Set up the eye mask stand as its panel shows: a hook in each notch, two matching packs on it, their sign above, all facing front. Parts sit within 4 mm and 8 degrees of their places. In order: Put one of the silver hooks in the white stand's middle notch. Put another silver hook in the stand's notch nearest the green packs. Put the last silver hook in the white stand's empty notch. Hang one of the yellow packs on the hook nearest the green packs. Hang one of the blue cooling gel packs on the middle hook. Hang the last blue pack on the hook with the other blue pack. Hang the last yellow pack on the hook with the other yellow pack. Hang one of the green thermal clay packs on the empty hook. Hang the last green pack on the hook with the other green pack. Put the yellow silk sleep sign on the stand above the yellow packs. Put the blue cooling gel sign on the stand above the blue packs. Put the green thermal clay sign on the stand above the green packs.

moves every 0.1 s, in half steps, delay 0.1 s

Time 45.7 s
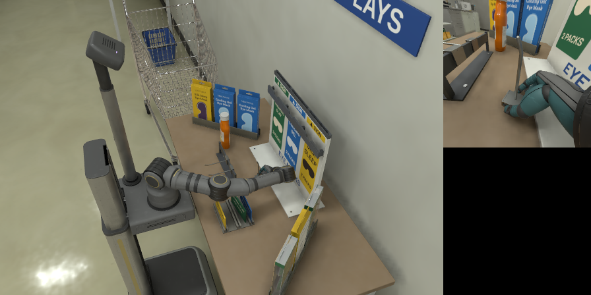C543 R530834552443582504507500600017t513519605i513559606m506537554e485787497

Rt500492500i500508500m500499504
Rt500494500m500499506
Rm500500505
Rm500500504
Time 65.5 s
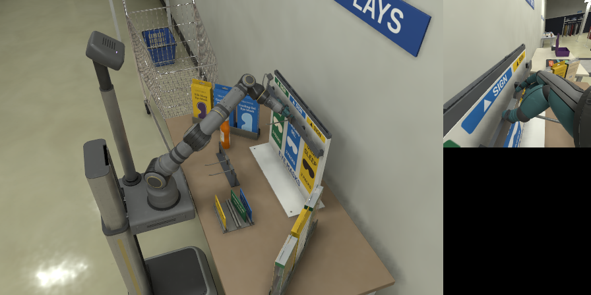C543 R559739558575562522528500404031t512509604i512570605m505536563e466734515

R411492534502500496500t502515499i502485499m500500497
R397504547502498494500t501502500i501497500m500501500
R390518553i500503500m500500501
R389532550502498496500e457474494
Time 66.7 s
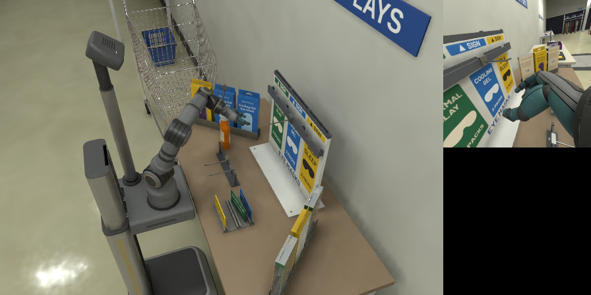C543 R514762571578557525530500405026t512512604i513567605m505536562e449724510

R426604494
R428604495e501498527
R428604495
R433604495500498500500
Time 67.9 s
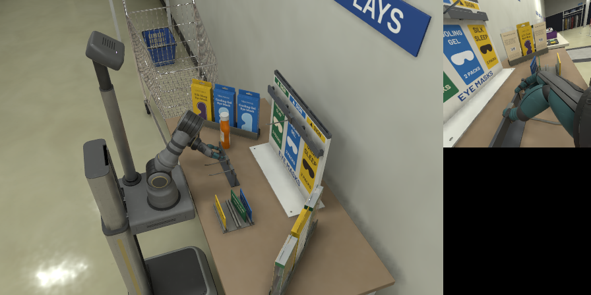C543 R487809569583550527531500405026t512512604i513567605m505536562e459731531

R495524496
hold
hold
hold
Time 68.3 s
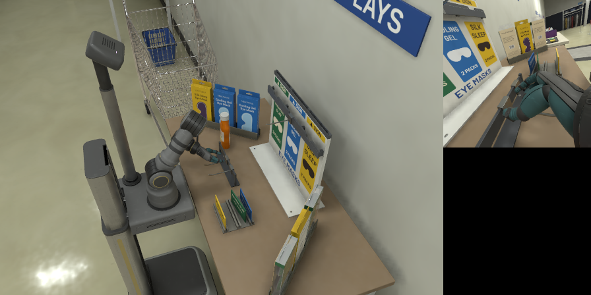C543 R486814569583549527531500405026t512512604i513567605m505536562e461734536

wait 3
R506504501
R512510503500502500500
R520518504499504502500
R524520506499506502500
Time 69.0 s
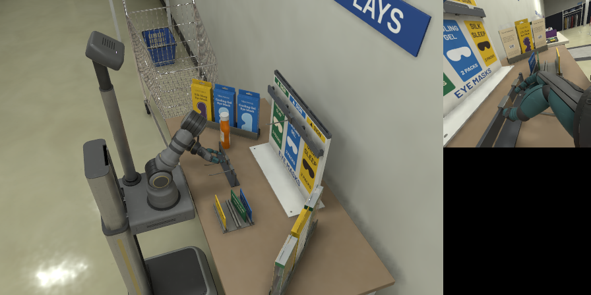C543 R487814569583549527530500405026t512512604i513567605m505536562e462735536

R524518506
R517512505
R512506503
hold
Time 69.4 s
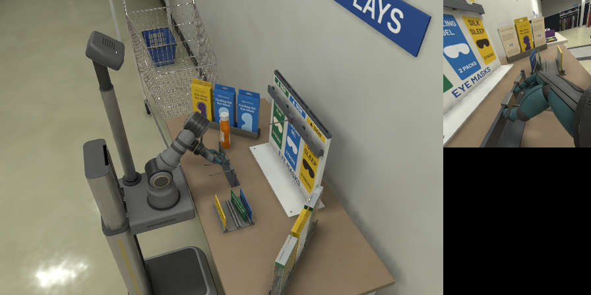C543 R490817570583549525528500404026t512512604i513567605m505536562e464737537

hold
Rt502503500i500497500
Rt502505500i500495500
hold
Ri500495500
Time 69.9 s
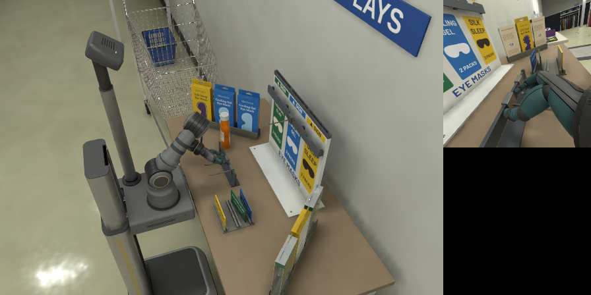C543 R490817570583549525529500404024t511514604i513564605m505536562e464738538

Rt502504500i500495500
Rt502504500i500495500
Ri500495500
Rt502505500i500494500
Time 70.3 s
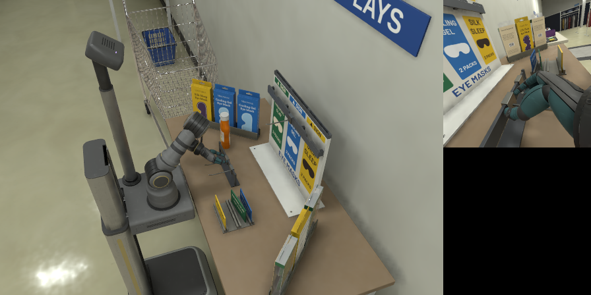C543 R490817570583549525529500404020t511515604i513560605m505536562e464738538

Ri500494500
Rt502505500i501494500
Rt502505500i501493499
Rt502502500i501492499
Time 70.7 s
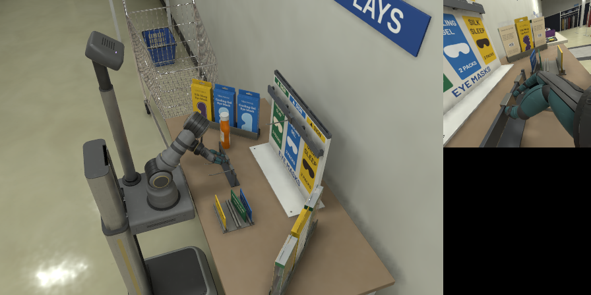C543 R490817570583550525528500404016t511518604i512556606m505536562e464738538

Rt502503500i501494499
Rt502507499i501492498m500500498
Rt502509498i501491497m500500497
Rt502508499
Rm500500497
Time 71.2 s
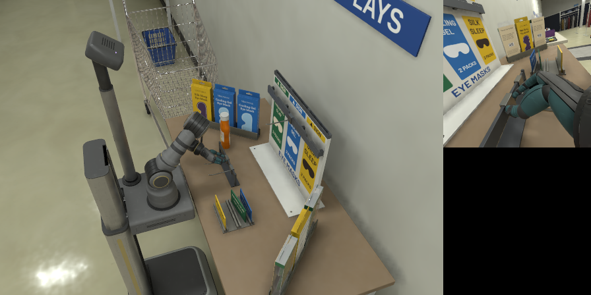C543 R490817570583550524528500404009t511522604i513551605m505537561e464738538

hold
hold
Rt502505499m500500497
hold
hold
Rm500500498
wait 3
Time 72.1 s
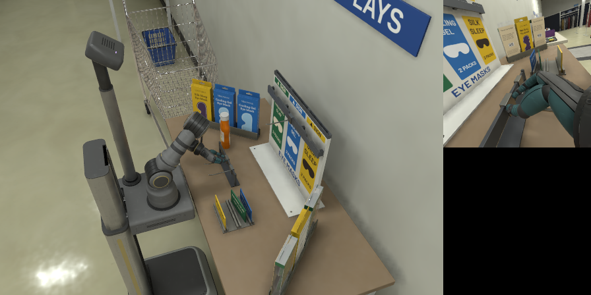C543 R490817570583550524528500404009t511522604i513551605m505537555e464738538

R501498498t502503499i501495499
R494494498t502498500i500504500m500500502e486488503
R489484495t502491501i500514501m500500506e470474500
R485472494t501489501i499517501m500499506e462466492
R485470494i499514500m500500504
R492472494m500500503
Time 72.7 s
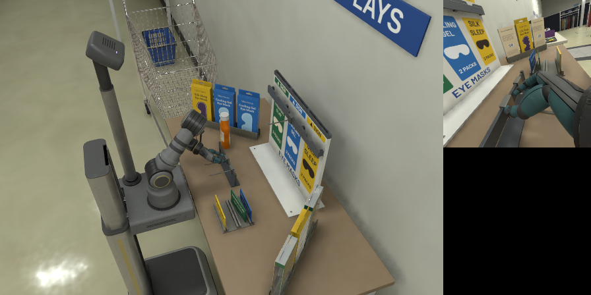C543 R488816570583549525528500404020t513516605i513561606m505536559e461735538

hold
Ri500501500
R501496498
hold
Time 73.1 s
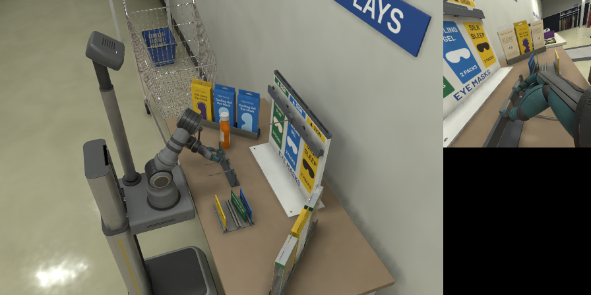C543 R487812569583549525528500404028t512511605i512568605m505536562e458732536

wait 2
Rt500499500i500501500
Rt500495501i500506501
Rt500487500i500514500
Rt500482499i500518499
Rt501483498i501515498
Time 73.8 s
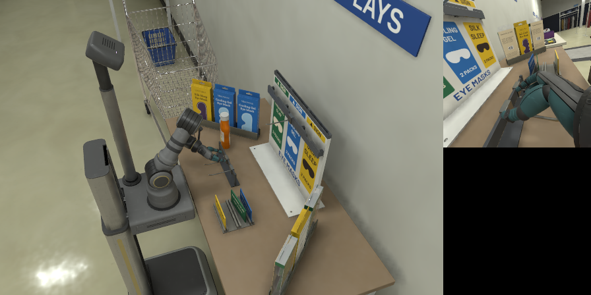C543 R487812569583549525528500404036t512506605i512574606m505536562e458732536

hold
Rt500495499
hold
hold
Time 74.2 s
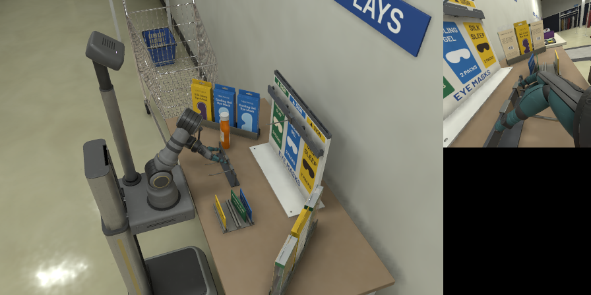C543 R487812569583549525528500404060t513489603i513588604m505536562e458732536

R502498501499500508500t500506501i500495501
R506496502495500515500t500510500i500489497
R510494502493500527500t500513495i500488493
R514494504489498535500t500510494i500490490
R515494505488498543500i500491488
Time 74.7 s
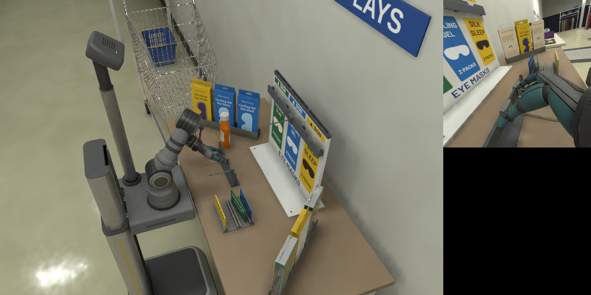C543 R488812569580556523528500404047t512497603i513576604m505536562e457730533

R517492507487498545500t500500492i500492492
R517492505486498546500i500497495
R517492505486498548500i500498498
R519494506486498548500t499498488i500499500e518506473
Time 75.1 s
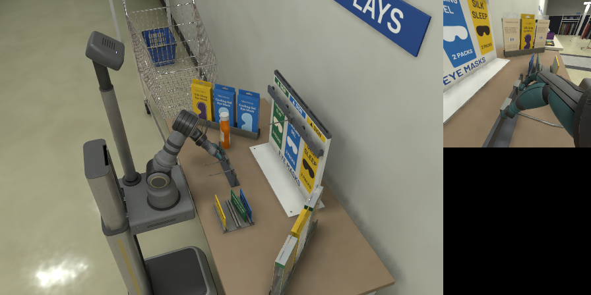C543 R489811570564574519529500404029t514510605i513567592m505536562e455727527

R519494506486498548500t499501493e529514478
R519496506486498548500t500504495
R517496505487496545500t500504497
R515496505488498538500t500501500i500499500
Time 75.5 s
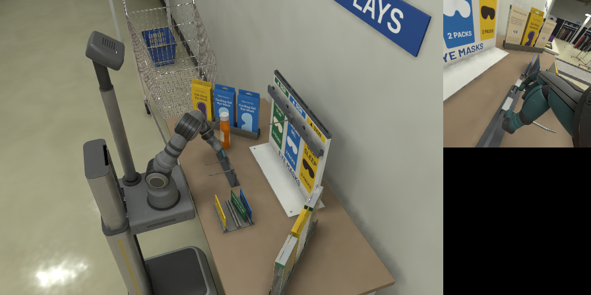C543 R491811571541590513530500405030t513509592i513566592m505536562e458729523

R512498503490498528500t500502500i500496499m500500499
Rt500502500i500499500m500501500
Ri500501500
Rm500500501
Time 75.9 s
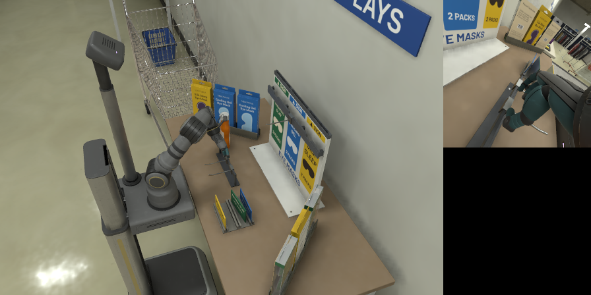C543 R493811572524597508531500405026t513511591i513564591m505536562e462732523

hold
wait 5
R500506500
R498516499
R498528499501500503500
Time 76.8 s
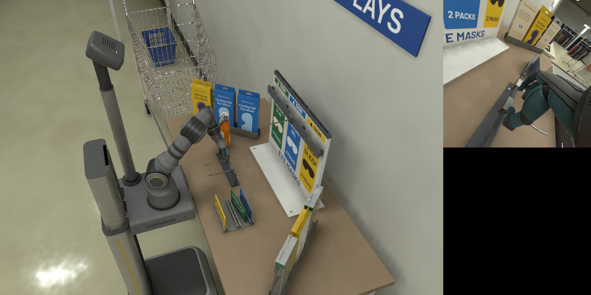C543 R493811572524597507531500405026t513513591i513566591m505537563e463732523

R501534498
R503532499
R503524499t500503500i500497500
R503514499t501505500i501495500
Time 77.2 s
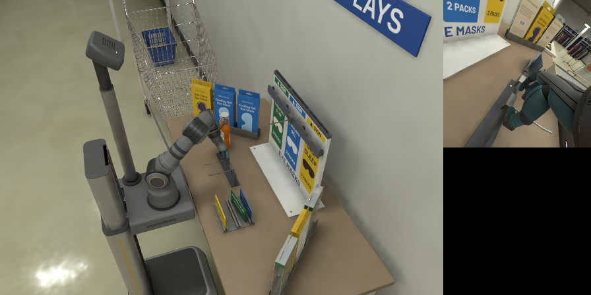C543 R493816572523597508531500405026t513513591i513566591m505537563e465734524

R503508499
Ri501495500
Ri500495500
Rt500501500i500495500
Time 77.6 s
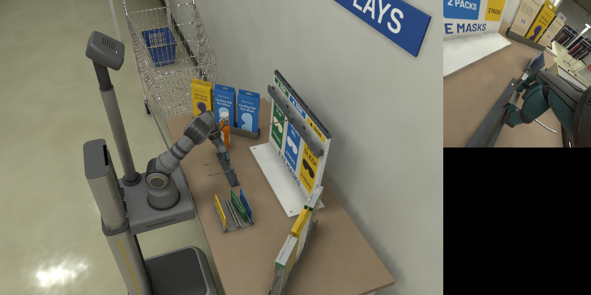C543 R493818572523597508531500405019t513517591i514561591m505537563e466735525

Rt500502500i500495500
Rt500499500i500499500
Rt500502499i500498499m500500498
Rt500503499i500497499m500500497
Rt501505499i501496499
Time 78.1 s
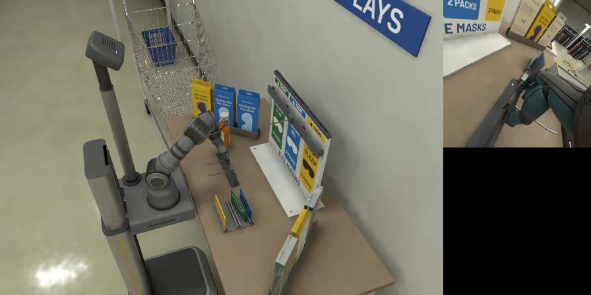C543 R493818572523597508531500405017t514518590i514557591m505537562e466735524

Rm500500497
Rm500500497
Rt500503499
Rm500500497
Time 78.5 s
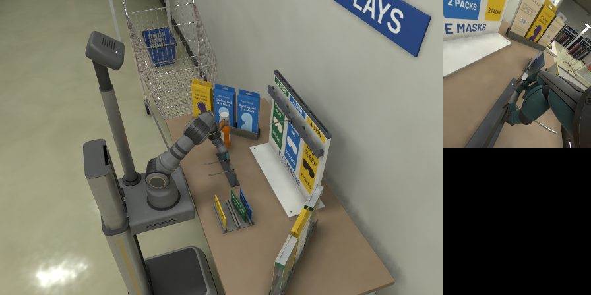C543 R493818572523597508531500405016t514519591i515558592m505537558e466735525

R503498499
R501490498
R501482498
R501476498
R501478498t500503498i501494497m500501498
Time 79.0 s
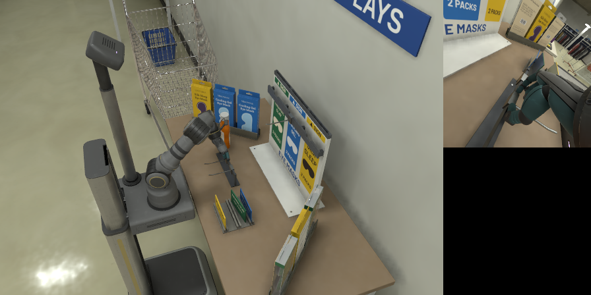C543 R493817572522597508531500405016t514519591i515558592m505537556e465734524

hold
hold
hold
hold
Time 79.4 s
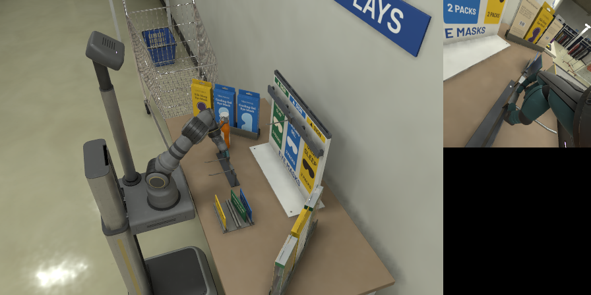C543 R493814572523597508531500405016t514519591i515558592m505538554e464733524

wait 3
R501490498
R501478498
R500464500
R497458501
R481464509502502496500
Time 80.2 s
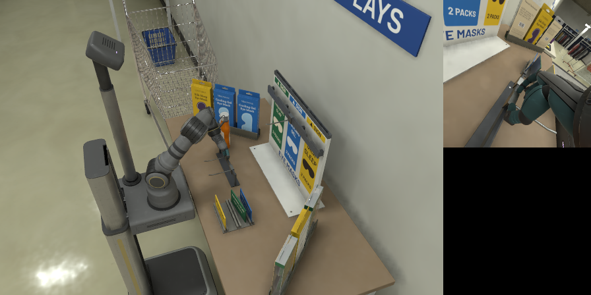C543 R493812572522597508531501405016t514519591i515558592m505538554e463732523

R459474519501502494500
R439490530501504492500
R428504536502504490500e497504536
R425518537502504490500
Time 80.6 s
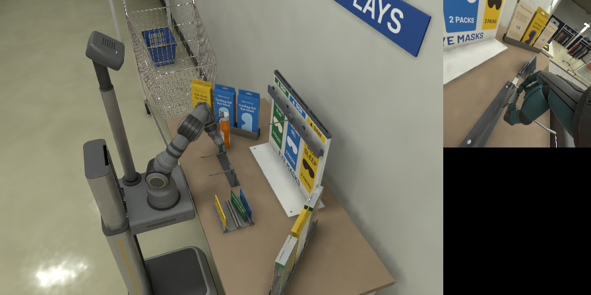C543 R488807575525596508530500405016t514519591i515558592m505538554e459730524

R428530534502504490500
R440546528502504490500
R453558523504504491500
R468568519503504493500
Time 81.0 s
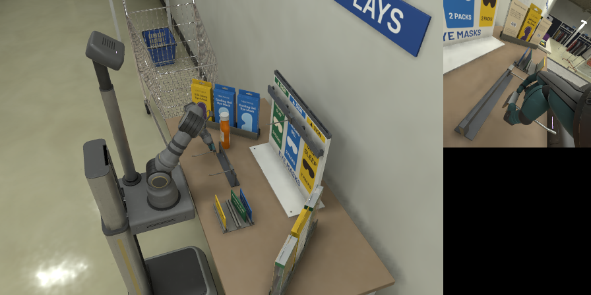C543 R476811581531595508528499404016t514519591i515558592m505538554e460732532

R477572514503504493500
R484568511
R489560506502502496500
R494546504
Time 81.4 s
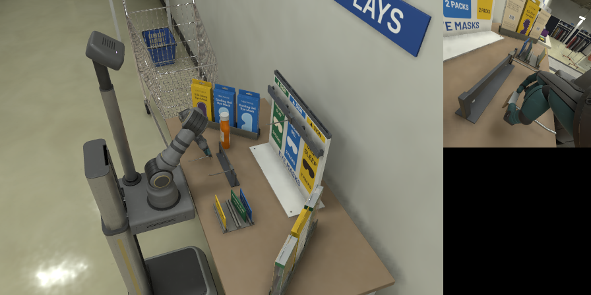C543 R472822583536593509525499403016t514519591i515558592m505538554e463738540

R497530501
R500518500
hold
hold
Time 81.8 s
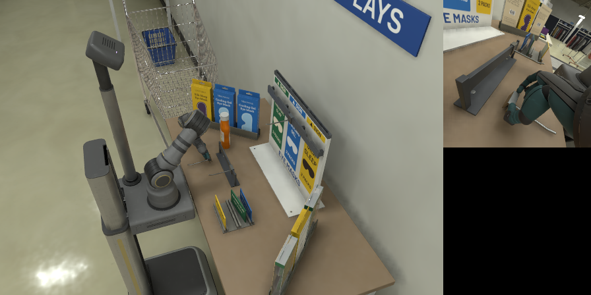C543 R471828584537593509525500403016t514519591i515558592m505538554e464741544

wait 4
Rt499502499i500497499
Rt501500500i500499500
Rt500499500i500501500
Rt500498500i500502500
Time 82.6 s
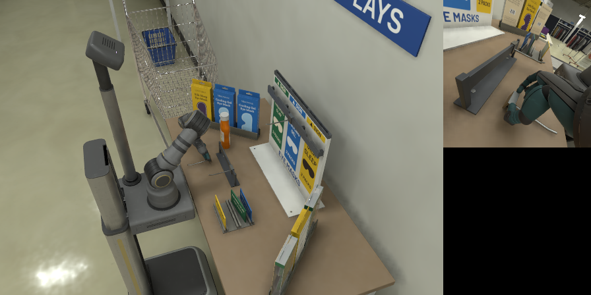C543 R471829584536593509525500403016t514519591i515558592m505538554e465741544

Rt499497500i500503500
Rt499494500i499507500m500499503
Ri499507500m500499506
Rm500499506
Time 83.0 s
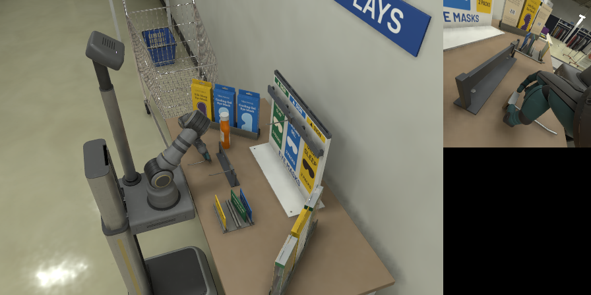C543 R471829584536593509525500403021t514516591i514561592m505537554e465741544

Rm500500505
Rm500500503
Rm500500502
Rt499500500
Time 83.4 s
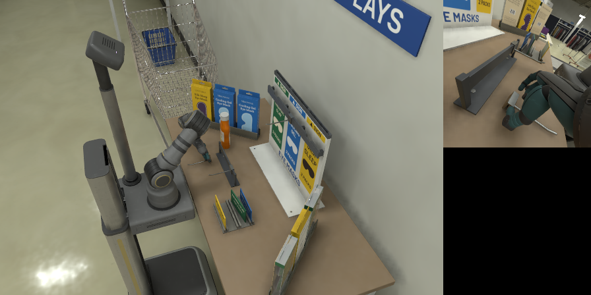C543 R471829584536593509525500403026t514512591i514566592m505536562e465741544

Rm500500501
hold
R501496498
R499490497
R497484497
R495480496
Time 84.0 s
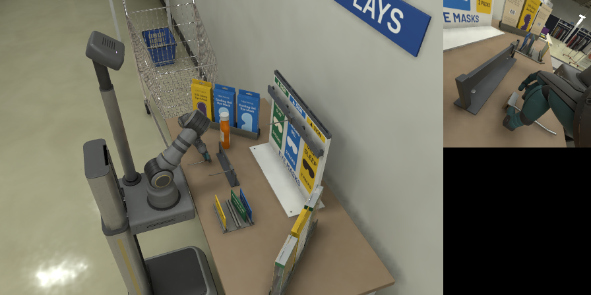C543 R471828584536593509525500403026t513512591i514566592m505536562e464741544

R495482496
hold
hold
hold
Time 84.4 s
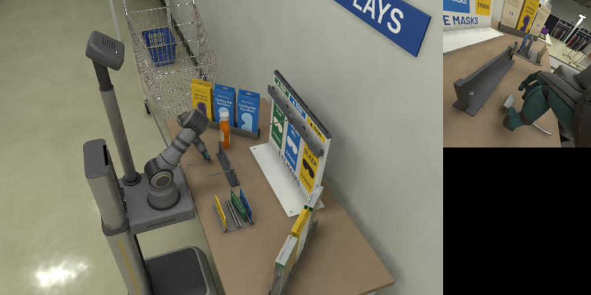C543 R470826584536593509525500403026t513512591i514566592m505536562e463739543

hold
Ri499501501
Rt501496506i498506507
Rt502489512i499514512
Rt502481512i500518511
Rt499481507
Rt499487501i501506501
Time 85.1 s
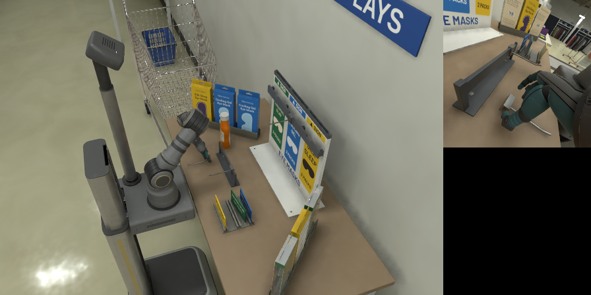C543 R470826584536593509525500403043t514503602i512580603m505536562e463739543

Ri501503499
Rt499498499
Rt499499500
hold
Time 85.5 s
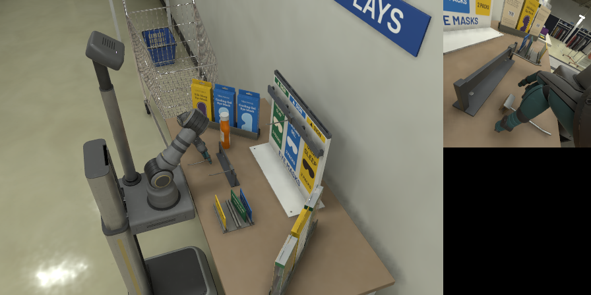C543 R470826584536593509525500403059t513490603i513588604m505536562e463739543

hold
hold
R500498500503500493500t500510502i499488502
R498500499504500486500t500512501i499483502
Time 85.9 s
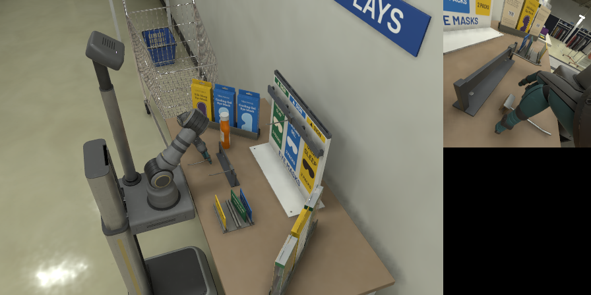C543 R470826584536593509525500403060t512489603i513589604m505536562e463739543

R494500498507500475500t500511501i499483501e491502516
R493502497509500465500t500511500i500488500
R491504496512500457500t500510500i500496500
R491504496514500454500t500501500
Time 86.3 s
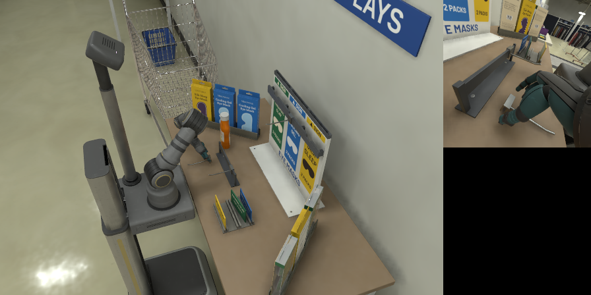C543 R469826584547588512525500403039t513502605i512571605m505536562e462740545

R491506496514500454500t501504500i501494500m500500499
R491504496513500451500t500499500i500498500m499500500
R491506496513500451500t500503500i500498500
R493506497513500451500t500503500m500500501e467526556
